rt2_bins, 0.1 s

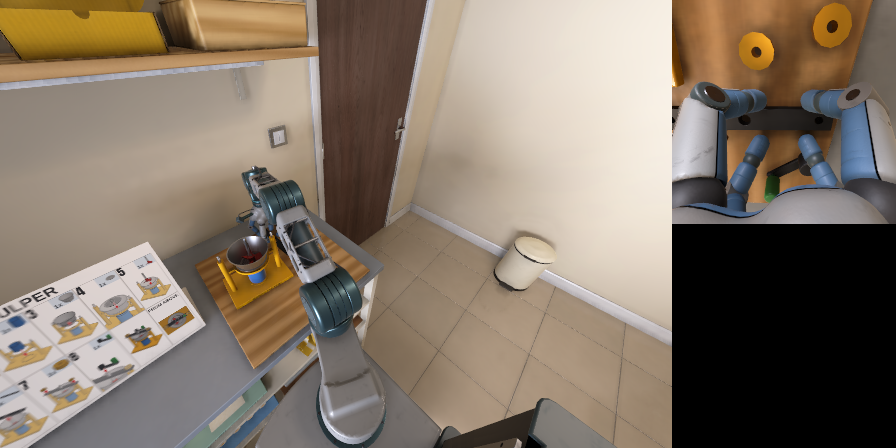R 704 -175 34, 0 0 -100, 74 -67 0, 56, tips 0 -38 158, 37 0 158, 0 37 158, -38 0 157. Base. Camera 1 104 701, 54 -52 -66, -70 -72 0

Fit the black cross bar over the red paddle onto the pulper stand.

0 128 128 128 128 128 128 166 128 128 128 128 128 128 128 128 128 128 128 128 128 128 128
